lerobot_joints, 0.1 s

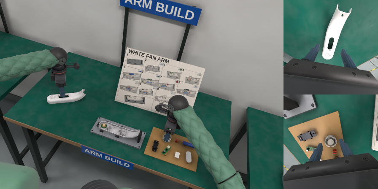R joints -48 59 58 126 76 -106 -36, 385 -686 42, -1 0 -100, 70 -71 0, 54. L joints 93 -1 -97 72 95 -84 153, 804 -272 73, 0 0 -100, -99 16 0, 70. Torso joints 560. Base. Camera -143 -172 964, 61 -38 -69, -41 -90 13
{"right_j1.pos": -47.7, "right_j2.pos": 59.0, "right_j3.pos": 57.7, "right_j4.pos": 126.1, "right_j5.pos": 76.1, "right_j6.pos": -106.2, "right_j7.pos": -35.6, "right_grip.pos": 50, "left_j1.pos": 93.2, "left_j2.pos": -1.1, "left_j3.pos": -97.0, "left_j4.pos": 71.6, "left_j5.pos": 95.1, "left_j6.pos": -84.0, "left_j7.pos": 152.8, "left_grip.pos": 63, "t1.pos": 560.0, "forward.pos": 0.0, "left.pos": 0.0, "turn_left.pos": 0.0}

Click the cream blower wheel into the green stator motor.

{"right_j1.pos": -47.9, "right_j2.pos": 58.7, "right_j3.pos": 56.5, "right_j4.pos": 126.0, "right_j5.pos": 75.2, "right_j6.pos": -105.1, "right_j7.pos": -35.8, "right_grip.pos": 50, "left_j1.pos": 93.2, "left_j2.pos": -1.1, "left_j3.pos": -97.0, "left_j4.pos": 71.6, "left_j5.pos": 95.1, "left_j6.pos": -84.0, "left_j7.pos": 152.8, "left_grip.pos": 63, "t1.pos": 560.1, "forward.pos": 0.0, "left.pos": 0.0, "turn_left.pos": 0.0}
